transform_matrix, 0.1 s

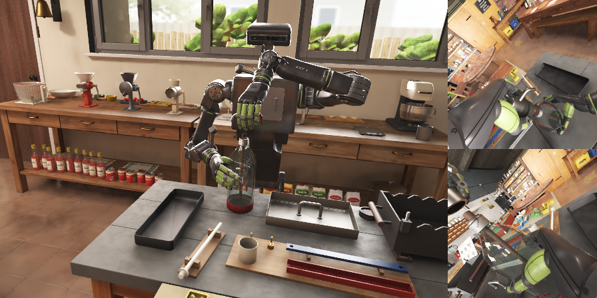R 447 -52 135, 21 96 -19, 98 -21 1, 95, tips 15 -11 123, 21 103 125, 4 95 127, -13 96 123, -28 98 106. L 444 -48 310, 1 0 -100, -92 39 -1, 35, tips 15 -21 124, 20 -71 126, 2 -70 126, -13 -62 122, -28 -63 109. Base. Camera 1381 23 540, -94 -14 -32, -16 99 4
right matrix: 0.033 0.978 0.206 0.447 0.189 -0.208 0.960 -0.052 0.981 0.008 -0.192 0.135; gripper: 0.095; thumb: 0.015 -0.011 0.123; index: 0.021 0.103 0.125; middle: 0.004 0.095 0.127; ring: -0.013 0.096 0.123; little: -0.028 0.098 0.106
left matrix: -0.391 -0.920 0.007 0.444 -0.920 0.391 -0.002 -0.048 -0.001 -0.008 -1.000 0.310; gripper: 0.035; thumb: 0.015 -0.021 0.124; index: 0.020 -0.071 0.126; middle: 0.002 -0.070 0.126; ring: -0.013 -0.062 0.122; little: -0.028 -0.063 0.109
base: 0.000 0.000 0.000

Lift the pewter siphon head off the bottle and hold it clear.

right matrix: 0.034 0.978 0.205 0.446 0.191 -0.208 0.959 -0.056 0.981 0.007 -0.194 0.138; gripper: 0.096; thumb: 0.015 -0.014 0.123; index: 0.021 0.105 0.124; middle: 0.004 0.098 0.127; ring: -0.013 0.099 0.123; little: -0.028 0.101 0.105
left matrix: -0.375 -0.923 0.086 0.443 -0.927 0.373 -0.034 -0.012 -0.001 -0.092 -0.996 0.317; gripper: 0.020; thumb: 0.019 -0.062 0.107; index: 0.020 -0.043 0.117; middle: 0.004 -0.054 0.120
